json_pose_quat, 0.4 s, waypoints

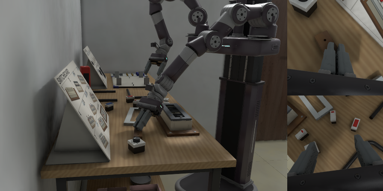R 315 -281 165, 66 22 -72, 33 -95 1, 75. L 680 62 33, 74 17 -65, 21 -98 -1, 8. Base. Camera 1261 798 398, -61 -75 -25, -78 63 2
{"right": {"position": [0.315, -0.281, 0.165], "rotation": [0.059, -0.915, -0.154, -0.369], "gripper": 0.075}, "left": {"position": [0.680, 0.062, 0.033], "rotation": [0.048, -0.904, -0.095, -0.414], "gripper": 0.008}, "base": [0.000, 0.000, 0.000]}

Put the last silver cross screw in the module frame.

{"right": {"position": [0.333, -0.283, 0.175], "rotation": [0.062, -0.912, -0.160, -0.374]}, "left": {"position": [0.680, 0.062, 0.048], "rotation": [0.048, -0.904, -0.095, -0.413], "gripper": 0.000}, "base": [0.000, 0.000, 0.001]}
